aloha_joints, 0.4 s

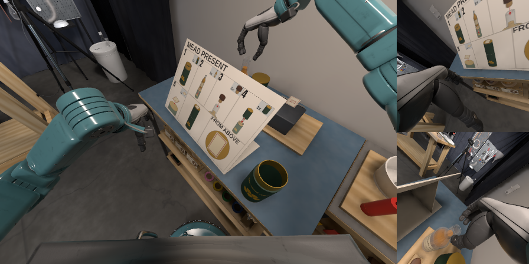R joints 98 28 -66 56 85 -73 -16, 681 -191 244, 0 0 -100, 75 66 0, 39, tips 15 20 124, 21 74 125, 4 74 125. L joints 48 34 -41 139 28 -113 58, 432 159 124, 0 0 -100, -100 0 0, 96, tips 15 12 123, 21 -106 124, 4 -106 125. Torso joints 254. Base. Camera 162 -1 498, 58 -1 -81, -2 -100 0
[0.830, 0.591, -0.720, 2.428, 0.482, -1.974, 1.013, 1.00, 0.015, 0.012, 0.123, 0.021, -0.106, 0.124, 0.004, -0.106, 0.125, 1.718, 0.489, -1.144, 0.974, 1.488, -1.276, -0.283, 0.41, 0.015, 0.020, 0.124, 0.021, 0.074, 0.125, 0.004, 0.074, 0.125, 0.254, 0.000, 0.000, 0.000]

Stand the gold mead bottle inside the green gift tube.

[0.830, 0.592, -0.720, 2.428, 0.482, -1.974, 1.013, 1.00, 0.015, 0.012, 0.123, 0.021, -0.106, 0.124, 0.004, -0.106, 0.125, 1.647, 0.511, -1.144, 1.019, 1.465, -1.223, -0.279, 0.31, 0.015, 0.028, 0.123, 0.021, 0.068, 0.125, 0.004, 0.071, 0.125, 0.254, 0.000, 0.000, 0.000]
